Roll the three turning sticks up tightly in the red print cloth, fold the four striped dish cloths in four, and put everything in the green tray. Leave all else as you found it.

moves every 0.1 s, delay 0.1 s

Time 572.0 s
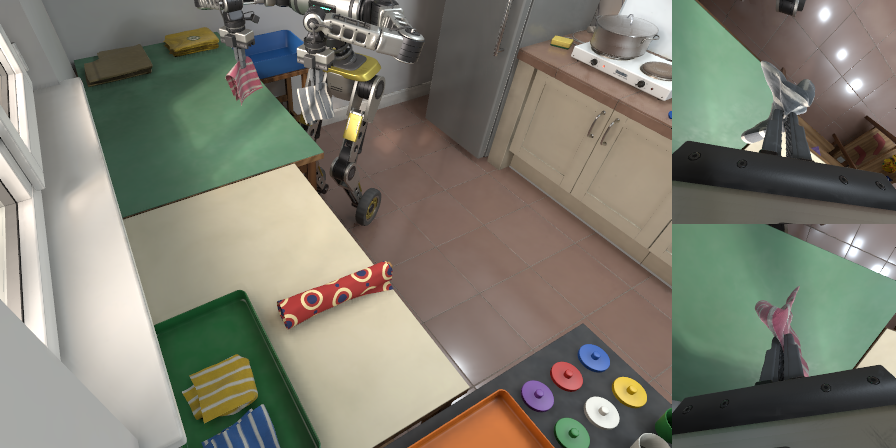C546 R429679611500600500590500456003e389640669 L497678576499600500588501453007e568642576

B479499584
B478499586
B478498586
B478498586
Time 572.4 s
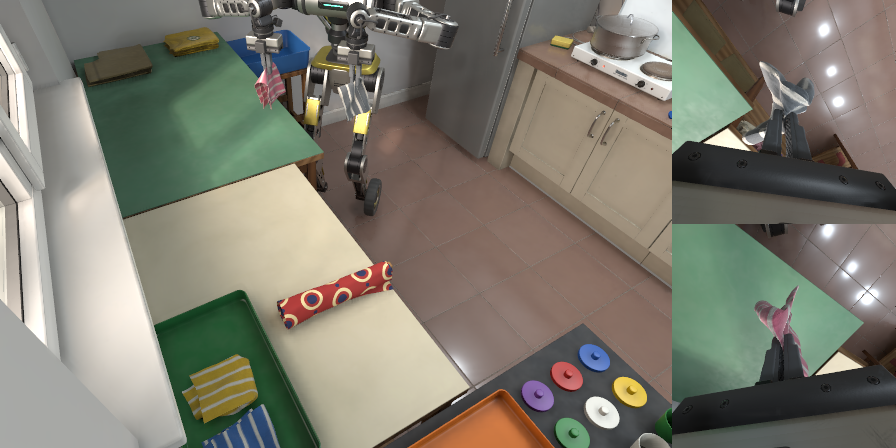C546 R454679601500600500598500480003e401640647 L530678585499600500597501477007e597642603

R500500500 B479498585
B479498584
B479498582
B480499580
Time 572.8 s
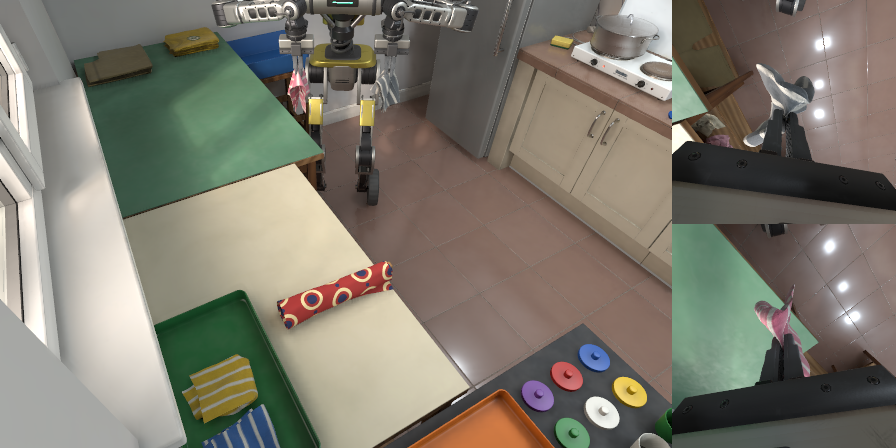C546 R481679598500600500600500505003e417640630 L557678602499600500600501502007e619642636

B481499577
B481499574
B482499570
B483499566
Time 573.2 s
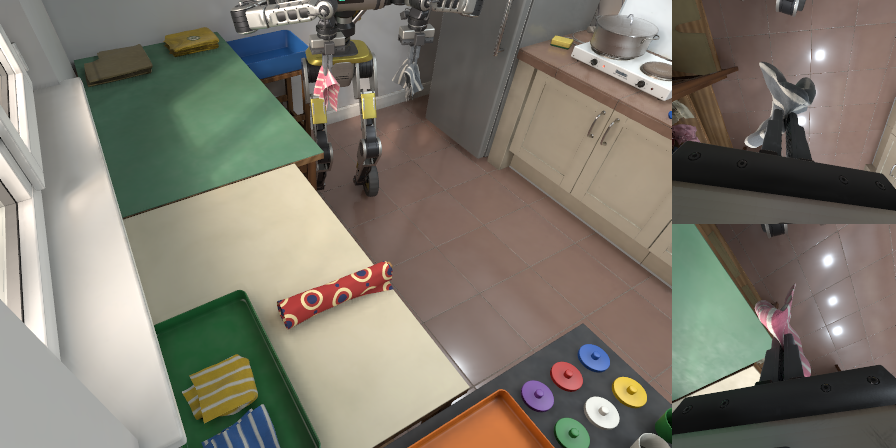C546 R504679602500600500596500527003e435640618 L578678622499600500597501524007e630642669

B485499561
R499500500 B486499556
L499500500 B487499550
B488500545
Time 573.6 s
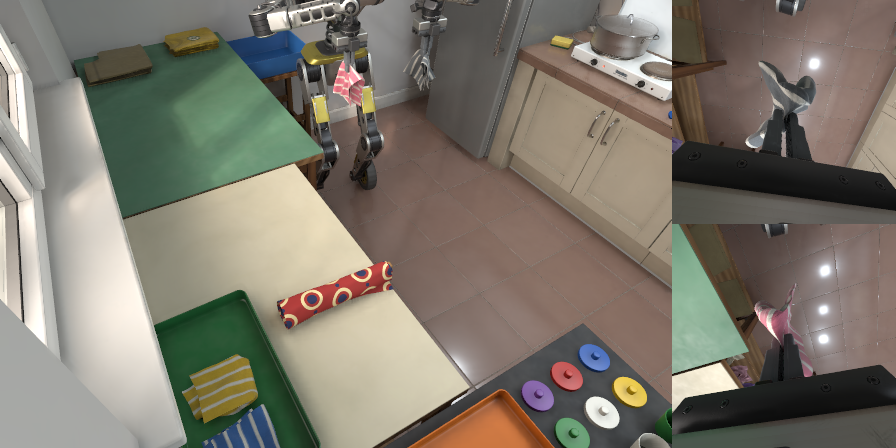C546 R521679608500600500590500543003e450640612 L591678640499600500591501540007e634642695

L499500499 B490500539
B492500533
B494500526
R499500499 B495500519
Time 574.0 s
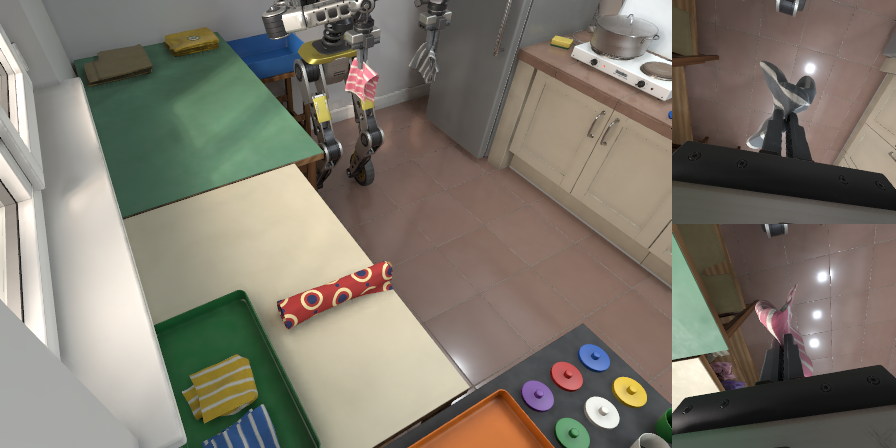C546 R530679612500600500585500552003e460640610 L596678652499600500587501549007e634642711

B497500512
L499500499 B499500506
B502500501
B507500500
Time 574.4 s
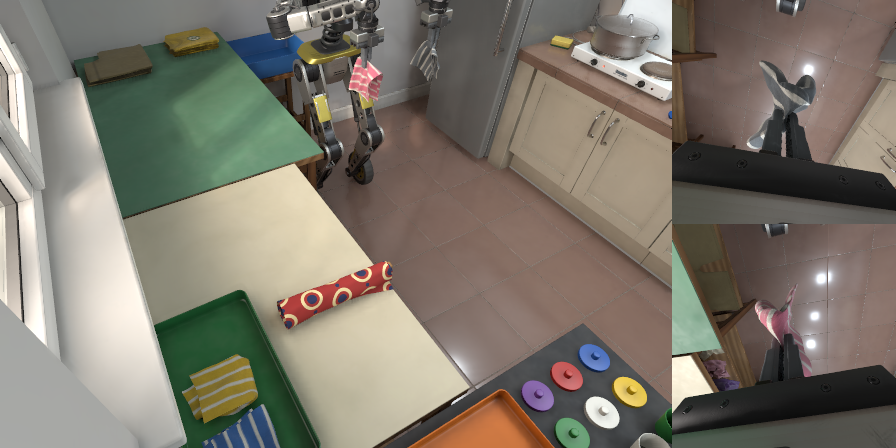C546 R533679613500600500584500554003e462640609 L598678654500600500586501551007e634642714

B513500500
B519500500
B525500500
B531500500
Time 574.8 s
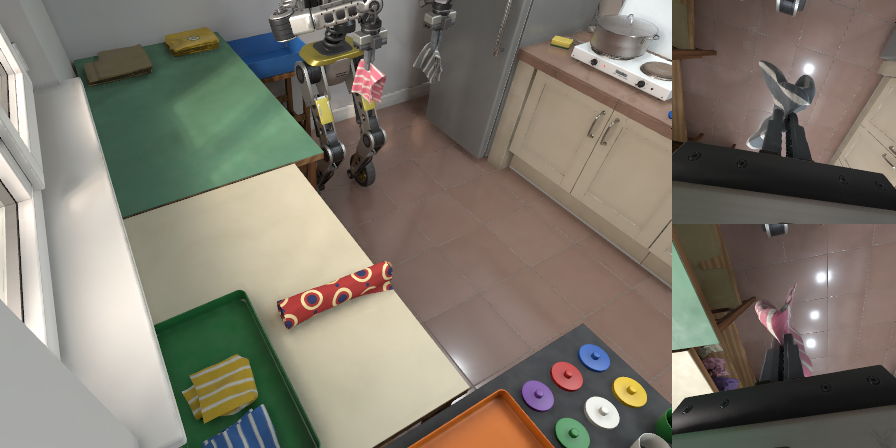C546 R536679607500600500584500554003e466640603 L601678648500600500586501551007e638642707

B536500500
B541500500
B546500500
B551500500
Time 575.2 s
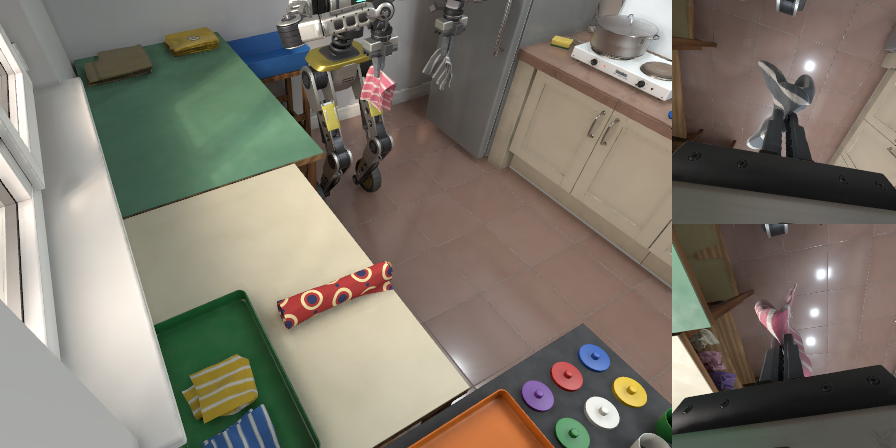C546 R545679592500600500584500554003e474640588 L610678633500600500586501551007e646642692

B556500500
B559500500
B563500500
B566500501
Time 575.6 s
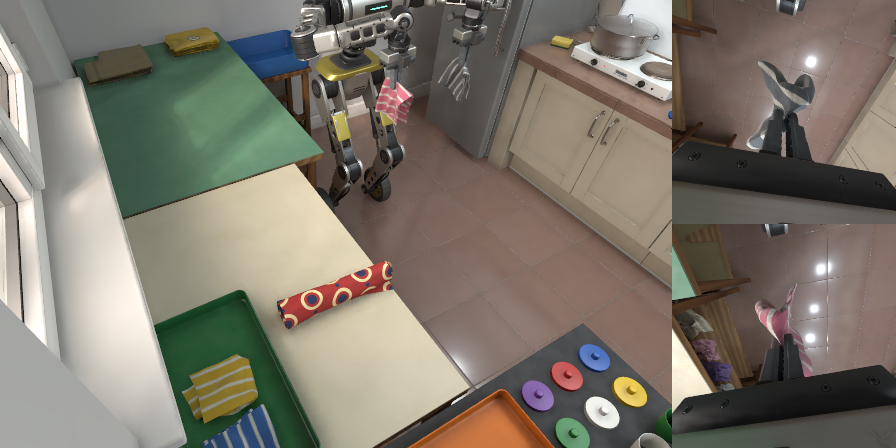C546 R557679570500600500584500554003e487640566 L623678611500600500586501551007e659642671

B568500501
B570500500
B572500500
B574500500
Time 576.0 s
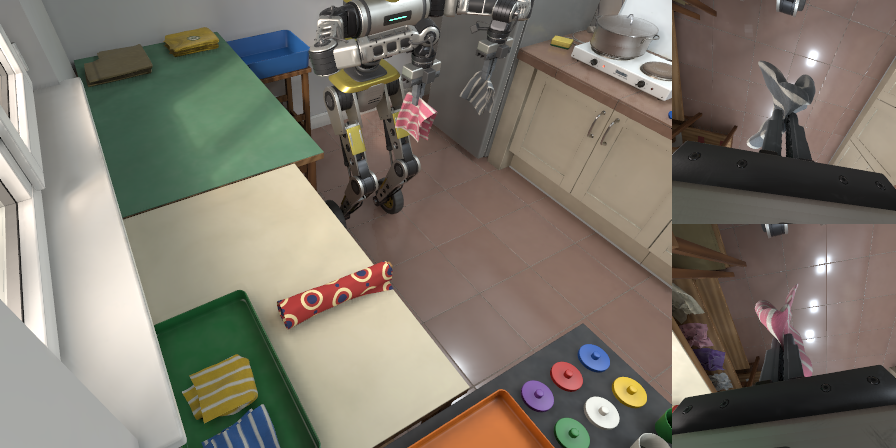C546 R573679544500600500584500554003e502640540 L638678585500600500586501552007e674642645

B575500500
B575500500
B575500500
B575500500
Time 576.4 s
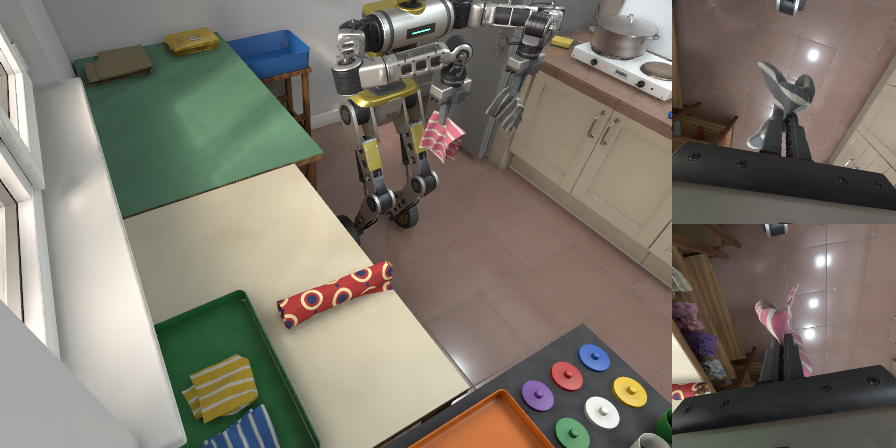C546 R589679516500600500584500554003e519640512 L654678557500600500586501552007e690642617

B573500500
B571500500
B569500500
B567500500
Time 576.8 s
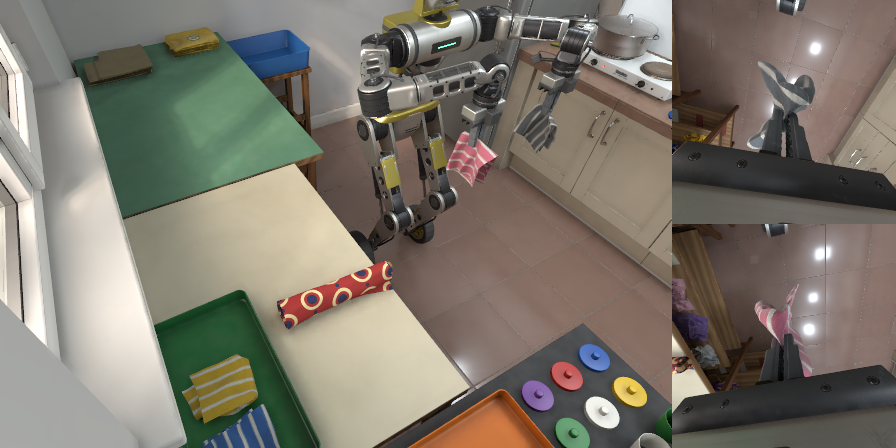C546 R605679490500600500584500554003e534640486 L670678530500600500586501552007e706642590

B564500501
B561500501
B557500500
B553500500
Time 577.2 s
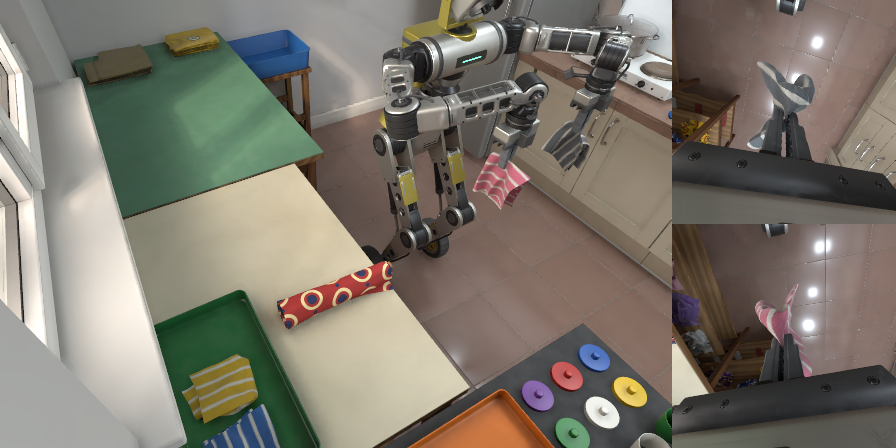C546 R618679467500600500584500554003e548640463 L683679508499600500586501552007e719642568

B548500500
B543500500
B538500500
B533500500
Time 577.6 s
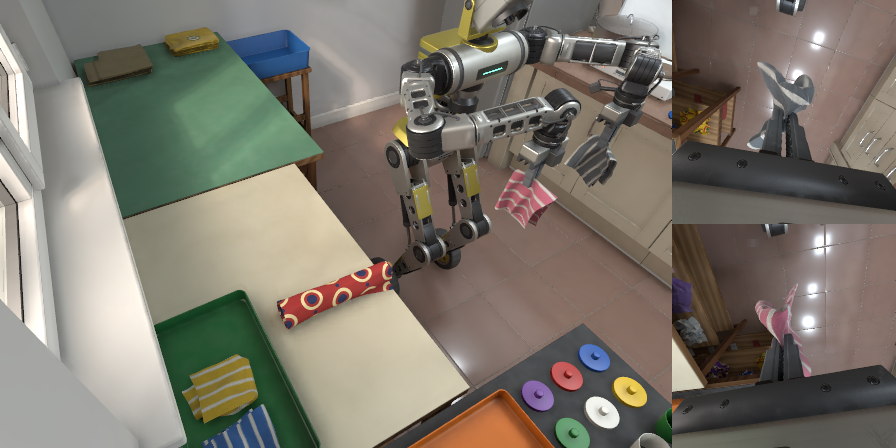C546 R628679450500600500584500554003e557640446 L693679491499600500586501552007e729642551

B528500500
B522500500
B516500500
B509500500
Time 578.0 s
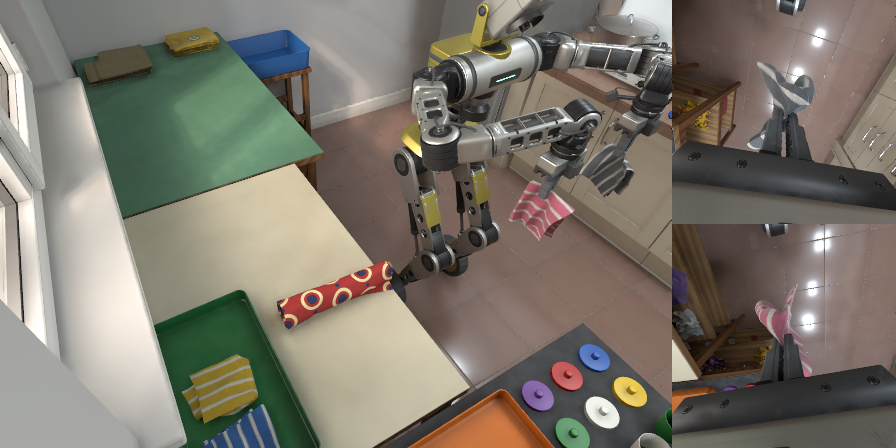C546 R633679442500600500584500554003e562640438 L698679483499600500586501552007e734642543

B504500500
B502500497
B504500491
B508500483
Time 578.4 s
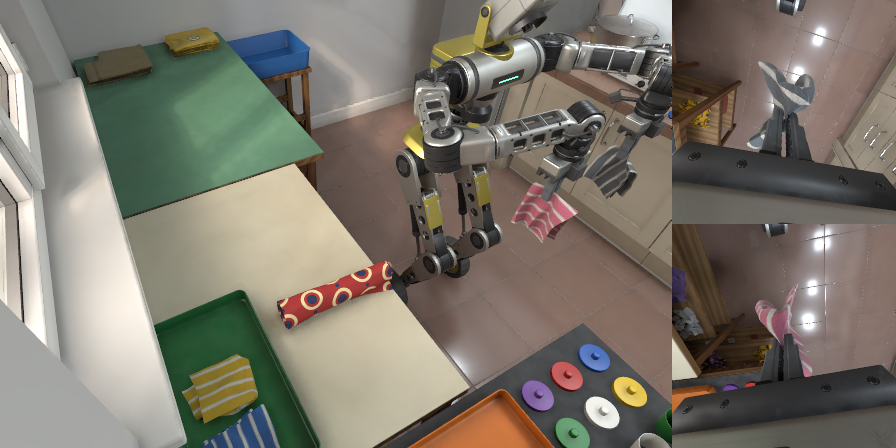C546 R632679440500600500585500553003e562640437 L698678481500600500586501551007e735642540

B512500476
R499500499 B515499469
B518499463
R499500500 B520499457
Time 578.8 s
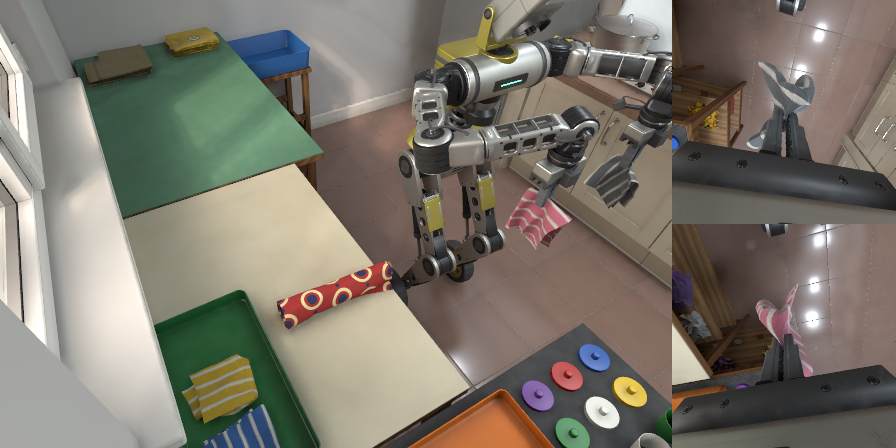C546 R625679433500600500589500546003e555640436 L694678468500600500590501543007e736642524

R500501500500501500500 B523499451
B526499446
R499500500 L499500499 B529499440
B531498435
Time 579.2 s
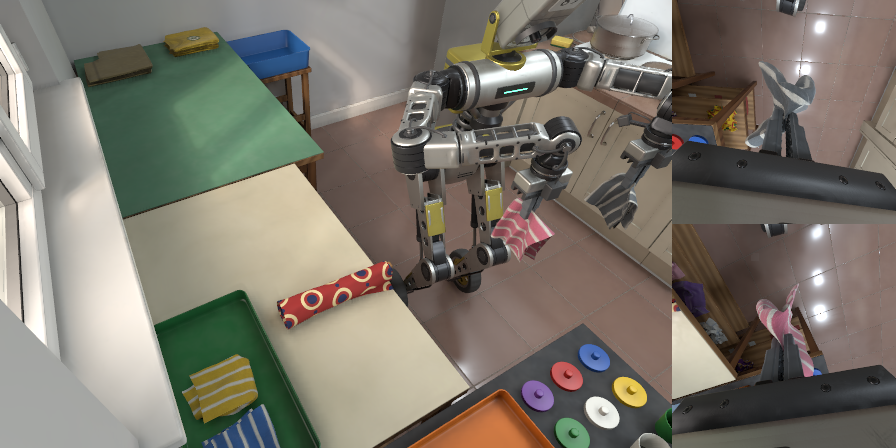C546 R611679423500600500595500530003e542640437 L685678445499600500596501528007e735642494

B532498431
B534498427
L500500500500501500500 B536497424
B538497421
